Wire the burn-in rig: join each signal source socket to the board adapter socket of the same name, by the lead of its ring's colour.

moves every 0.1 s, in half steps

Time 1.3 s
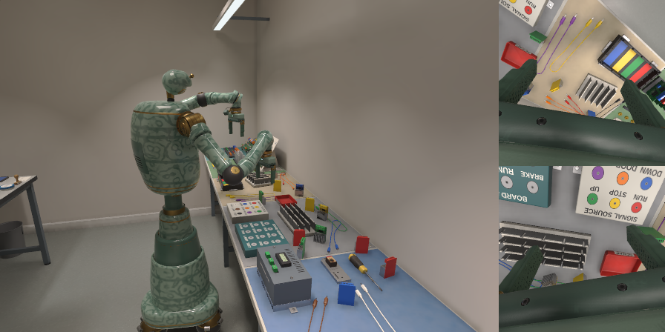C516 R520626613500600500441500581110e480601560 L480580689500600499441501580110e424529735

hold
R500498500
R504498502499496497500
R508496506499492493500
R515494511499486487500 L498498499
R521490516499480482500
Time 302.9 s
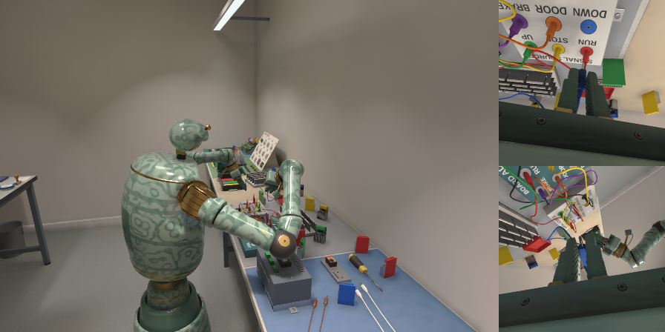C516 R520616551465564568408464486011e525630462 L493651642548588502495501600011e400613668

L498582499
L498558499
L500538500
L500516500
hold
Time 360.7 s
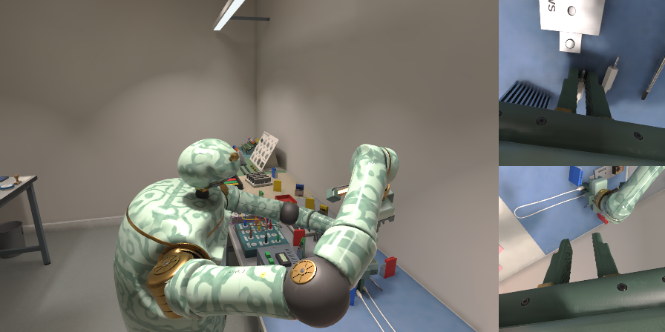C516 R574587416524585546479458588027e522573338 L593682469500600501599500511011e537627515

L499458497
L499418493
L497394483
L495384472496498500500
L496384461479498497500
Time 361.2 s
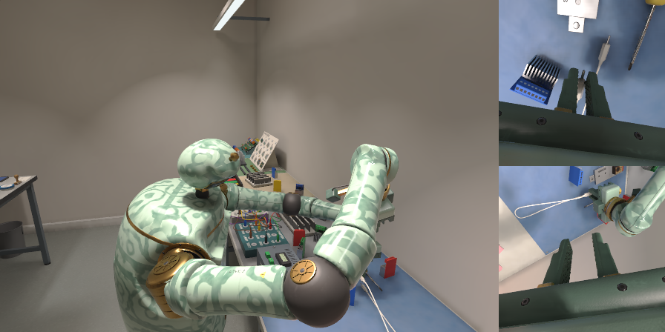C516 R574587416524585546479458588027e522573338 L593661465501600500599499512011e540615515

L498384451462498492500
L499384445448496490500
L498382442440496488500
L497382439435496488500
L498380437431496487500
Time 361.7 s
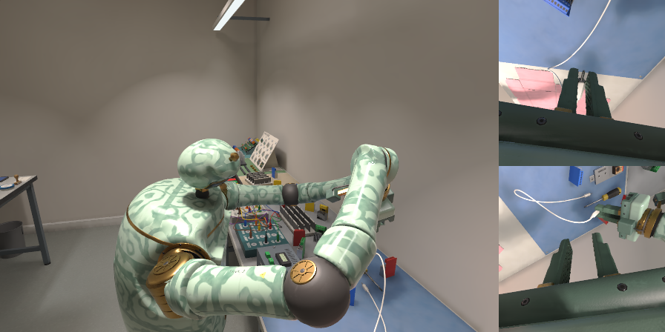C516 R574587416524585546479458588027e522573338 L592629450511588454599496516011e539610522

L498378436431496487500
R504500502500500500513 L500380432432498489500e499532487
R528508511 L501390424441498491500e504530467
R555518520 L505408421449498492500
R561520525 L510450430466498493500
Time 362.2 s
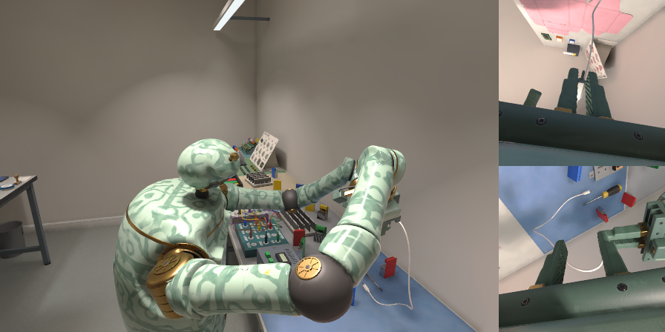C516 R580589418524585547479458588040e525574343 L593599431519549415598497520011e540616517

R550514520 L511490446480498495500
R527506512 L506504468
hold
hold
hold
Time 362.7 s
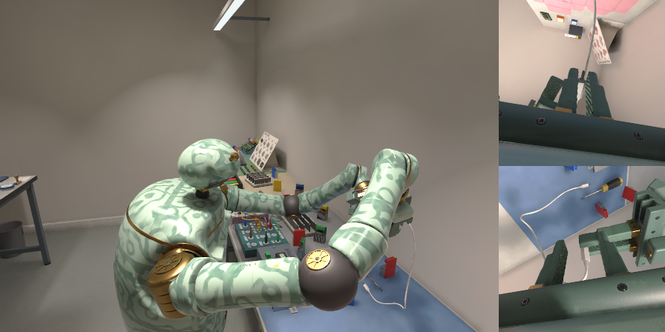C516 R587591421524585546479458588040e529575348 L594598424521541411598497522011e540619512

L498500499
hold
hold
hold
hold
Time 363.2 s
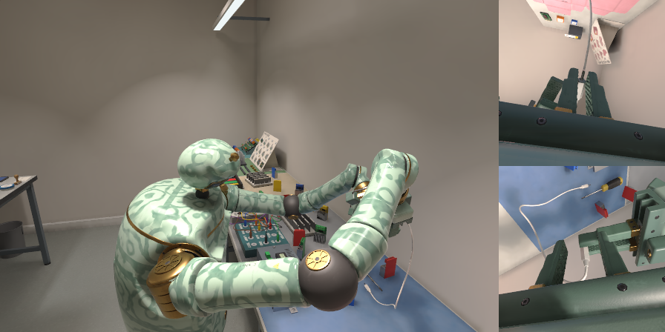C516 R587591421524585546479458588040e529575348 L594598424521541411598497522011e540619512

hold
hold
R502500501500500500487
R517504506
R533508509
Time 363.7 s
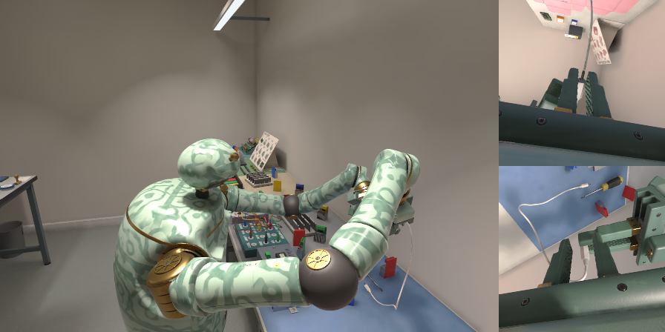C516 R589592421524585547479458588027e529575350 L594598424521541411598497522011e540619512

R535506509
R527502508498500499500
R513500506
R502498501500500500473
R498498499
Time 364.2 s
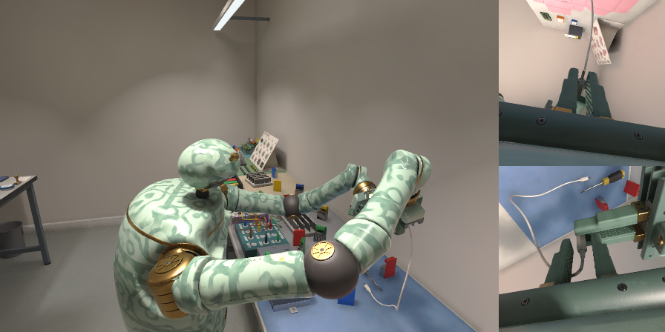C516 R595593423524586546479458588010e532576355 L594598424521541411598497522011e540619512

hold
hold
L499498502500500500516
hold
hold
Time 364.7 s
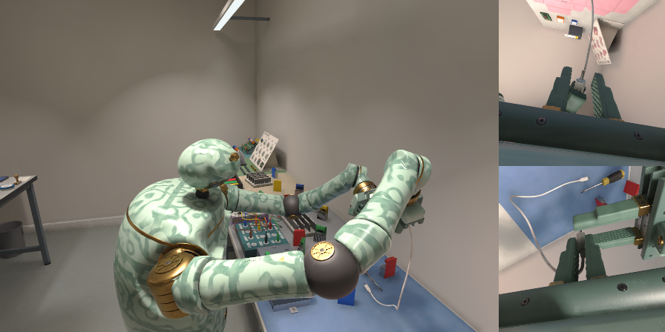C516 R595593423524585546479458588010e532576355 L594598424521541411598497521027e540618512

L498498499
L497496503
L491486529
L487476558
L489488578502500501500
L494514585510502502500
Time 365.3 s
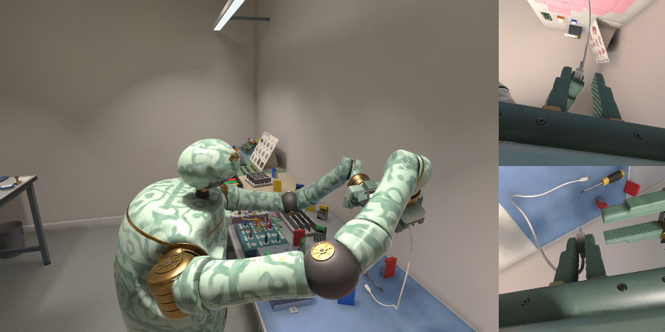C516 R595593423524585546479458588010e532576355 L593595435521542412598497522027e539618520

L508560585529504504500
L519598579549504504500
L524616574564506509500
L522622573572506511500
L523622572576506510500
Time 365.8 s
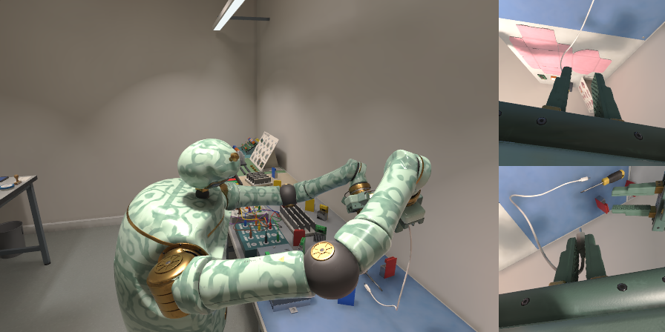C516 R595593423524585546479458588010e532576355 L597620456514578439599494515027e538612527

L522620569576508512500
L518620563571508512500
L516620558565508512500
L514618548549506509500
L512614536532504506500
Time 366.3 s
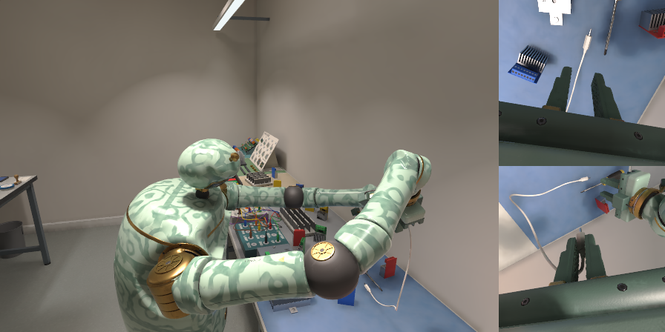C516 R595593423524585546479458588010e532576355 L602653472501600493600500506027e541611514

L510594526
L506566516505500498500
L501536507
hold
hold
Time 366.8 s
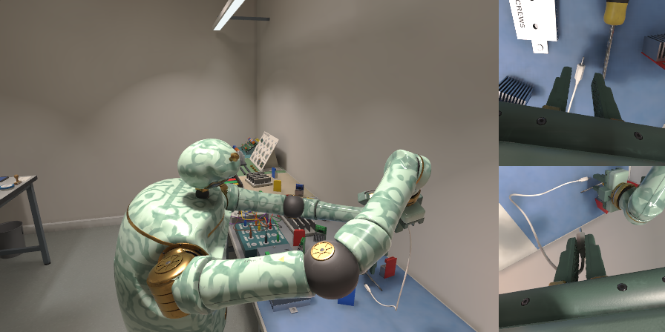C516 R595593423524585546479458588010e532576355 L604669476500600500600500505027e541618512

hold
L501534498
L502566496499498502500
L500564496
L499544497
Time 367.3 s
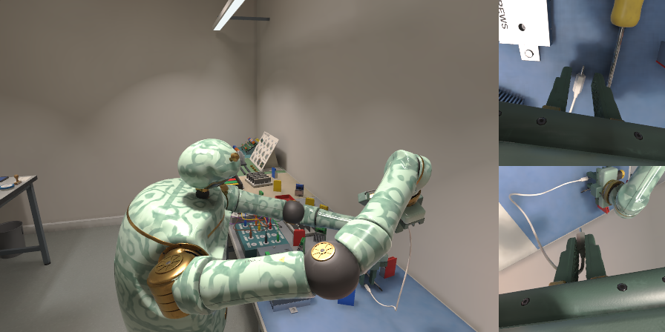C516 R595593423524585546479458588010e532576355 L604680476499600500600501506027e540622509

L498522499
L498506499501500498473
hold
hold
hold
L500492500
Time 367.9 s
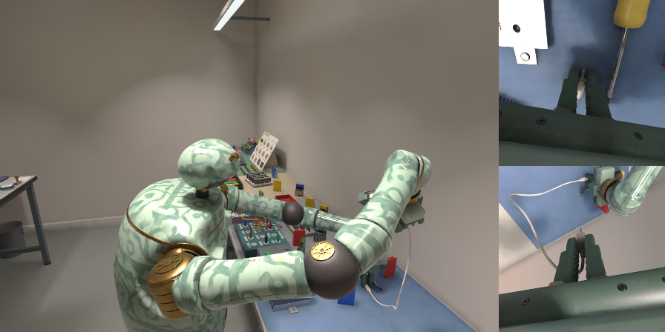C516 R595593423524585546479458588010e532576355 L604682476500600500600500506011e539624508

L500458500
L498418499
L498392499495500502500
L496382498489498504500
L494380495482496505500
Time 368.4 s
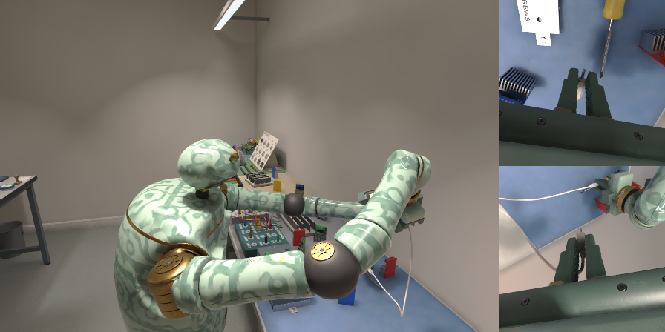C516 R595593423524585546479458588010e532576355 L604661475499600496600501507011e541615512

L489380491474496508500
L478380481468496512500
R494500493498500499500 L464384473466494513500
R480506456492504499500 L448392465463494514500
R462510415485508500500 L432402456460494515500
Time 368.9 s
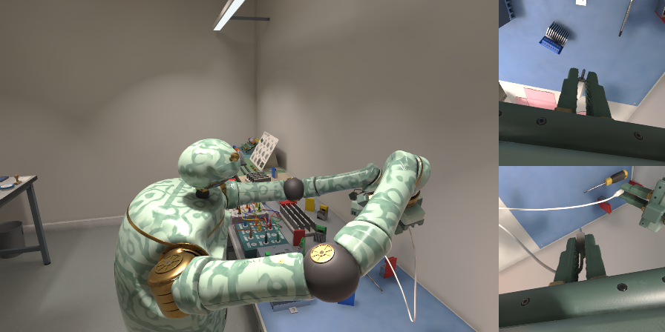C516 R593593419525586544480461590010e530576352 L597630470491594468599512509011e541602519

R449514385479512502500 L418416448458494514500
R443516373474514504500 L406428445460494515500
R442516371470516504500 L398446443461494518500
R443516369468518503500 L394458439461496518500
R444516367469518501500 L394466439465498515500
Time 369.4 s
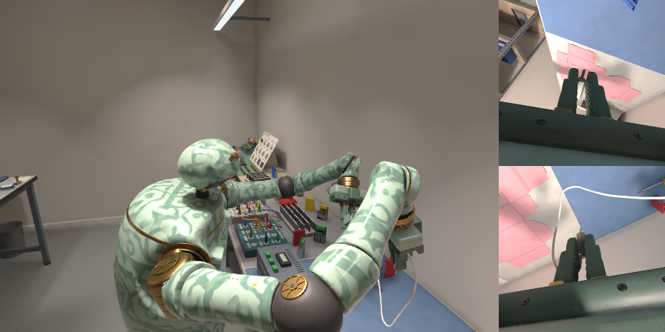C516 R579598386529594518494483598010e516574329 L572612455483575436596528508011e536607533

R446516372471516500500 L400472444470498513500
R453512395478512501500 L419480457478498510500
R466508425487508501500 L441486469486500507500
R482504461493504501500 L470494484
L490498493497500503500
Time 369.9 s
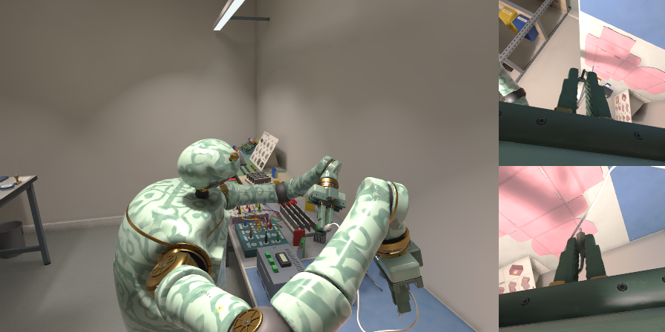C516 R569601362530595500503499600010e503576317 L553607444479562425593536504011e533614536

hold
R500498500
hold
hold
hold
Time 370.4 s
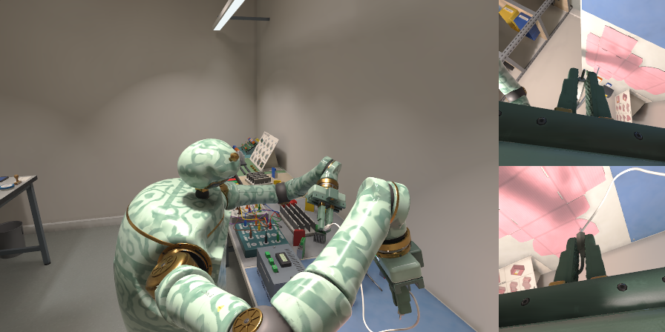C516 R569601362530595500503499600010e503576318 L553607444479562424593536503011e533614536

R497500501
hold
hold
hold
hold
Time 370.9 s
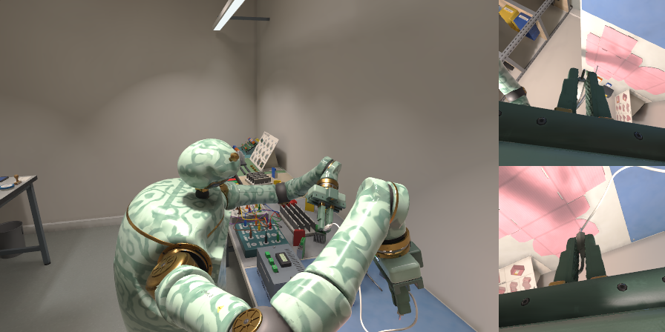C516 R569601362530595500503499600010e503576317 L553607444479562424593536503011e533614536

hold
hold
B499502500
B498505500
B496509500
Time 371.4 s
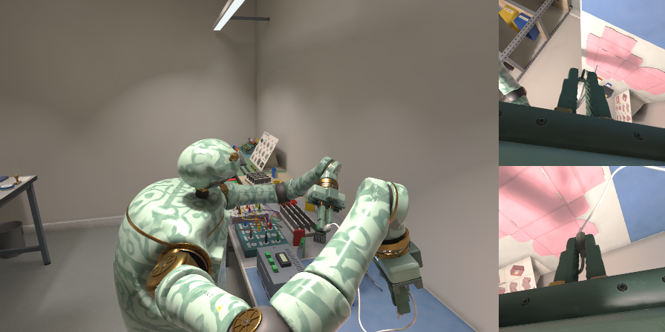C516 R569601363530595500503499600010e502576318 L553607445479562424593536503011e533614537

L498498504 B495512500
B494515500
B492519500
B490523500
B489526500
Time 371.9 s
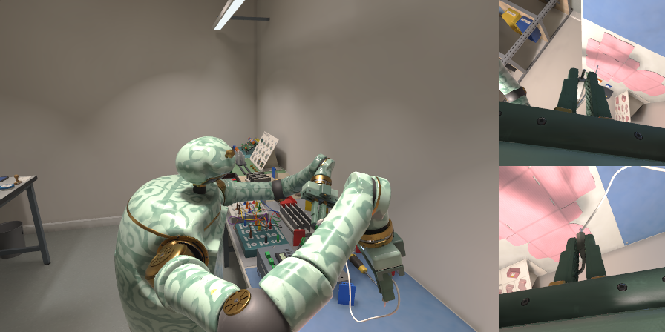C516 R565601372530595500503499600010e499576328 L550607454479562424593537503011e529614546

B488529500
B486532500
B485535500
B484538500
B483540500
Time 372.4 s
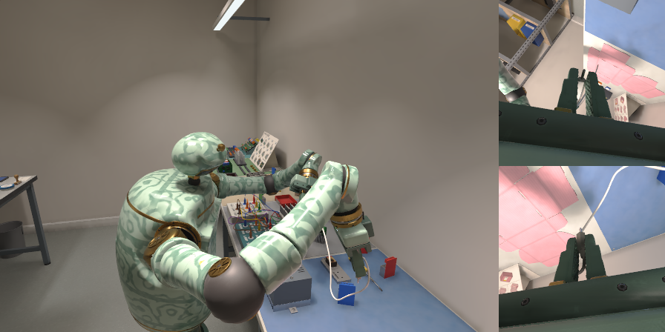C516 R558601390530595500503499600010e492576346 L542607473479562424593536503011e522614565

B482542500
B481545500
B480548500
B479549500
B478551500
